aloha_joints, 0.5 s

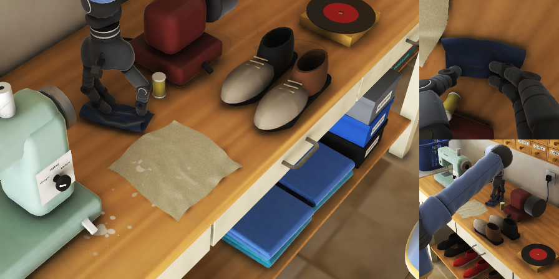R joints 110 -6 -118 69 -69 30 141, 842 204 23, -2 -1 -100, 91 42 -2, 53, tips 0 -66 177, 15 9 177, -15 9 177. Torso joints 591. Camera -1 990 1028, 42 -58 -70, -78 -62 3
[1.921, -0.109, -2.055, 1.210, -1.207, 0.516, 2.464, 0.34, 0.000, -0.066, 0.177, 0.015, 0.009, 0.177, -0.015, 0.009, 0.177, 0.591]

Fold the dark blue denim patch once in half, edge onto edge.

[1.926, -0.069, -2.029, 1.291, -1.170, 0.426, 2.519, 0.35, 0.000, -0.066, 0.177, 0.015, 0.010, 0.178, -0.015, 0.011, 0.178, 0.591]
